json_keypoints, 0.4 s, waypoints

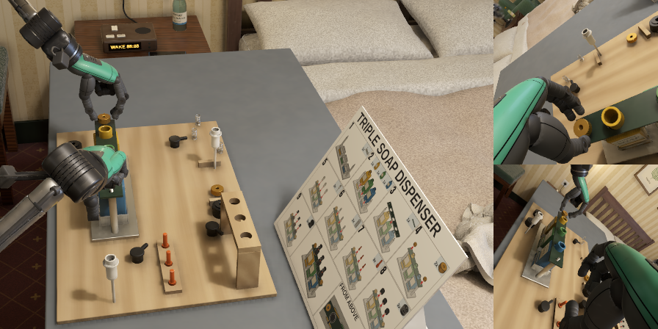R 476 -238 203, 13 26 -96, 17 95 28, 21, tips 16 21 106, 17 72 107, 6 43 75, -10 40 66, -22 39 59. L 502 141 140, 0 -3 -100, -99 -15 0, 28, tips 15 -25 125, 24 -68 125, 6 -68 125, -10 -40 66, -21 -40 59. Base. Camera 483 -1174 902, 20 80 -56, 98 -22 4
{"right": {"points": [460.4, -268.9, 317.8, 472.5, -257.3, 197.2, 479.5, -218.1, 208.8], "thumb": [16.4, 21.2, 106.1], "index": [16.8, 72.1, 107.2], "middle": [6.4, 43.1, 74.7], "ring": [-10.2, 40.3, 66.2], "little": [-21.8, 38.7, 59.3]}, "left": {"points": [501.9, 144.0, 259.6, 478.3, 137.3, 139.8, 525.6, 144.6, 139.6], "thumb": [14.5, -25.3, 124.6], "index": [24.1, -68.0, 125.2], "middle": [6.1, -68.3, 125.3], "ring": [-9.5, -40.1, 65.9], "little": [-21.3, -39.5, 59.2]}, "base": [0.0, 0.0, 0.000]}

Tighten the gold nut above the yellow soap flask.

{"right": {"points": [460.7, -269.2, 318.1, 472.5, -257.2, 197.5, 479.9, -219.0, 208.9], "thumb": [16.4, 20.8, 106.1], "index": [16.8, 71.5, 106.6], "middle": [6.5, 43.1, 73.9], "ring": [-10.4, 40.1, 65.9], "little": [-21.5, 38.7, 59.2]}, "left": {"points": [503.3, 142.5, 259.0, 491.1, 121.3, 139.1, 516.5, 161.8, 138.9], "thumb": [14.7, -25.4, 124.6], "index": [24.1, -67.6, 125.3], "middle": [6.1, -67.6, 125.3], "ring": [-9.5, -40.1, 66.1], "little": [-21.1, -39.5, 59.2]}, "base": [-0.1, -0.1, 0.000]}
